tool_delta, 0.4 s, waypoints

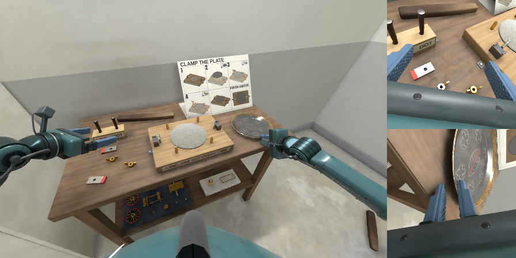R 314 458 456, -12 59 80, -9 -81 58, 18. L -325 340 359, 32 50 80, 93 0 -37, 110. Base. Head 0 41. Camera 481, 0 65 76, 100 0 0

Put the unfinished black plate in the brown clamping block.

R502516522499499501501 L500500500500500500500 B500500500
